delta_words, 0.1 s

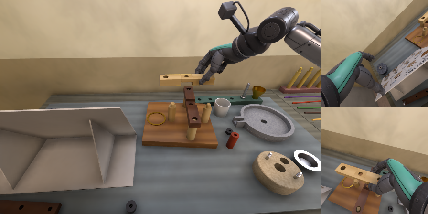R 136 225 430, -46 89 -2, 2 3 100, 30, tips 15 23 124, 24 68 126, 7 69 125, -10 43 56, -22 42 51. L -374 57 248, 0 100 0, -10 0 -99, 96, tips 15 12 123, 24 -105 124, 6 -106 125, -10 -40 66, -21 -39 60. Base. Head -4 29. Camera 457, 1 63 77, 100 -1 0

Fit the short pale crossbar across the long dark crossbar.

R right 26 down 15 near 2 cw 1 tipright 1 close 15t503527491i499485496m499489496r500500500l500500500 L right 0t500500500i499500500r500499501l501501500 B500500500 E500501
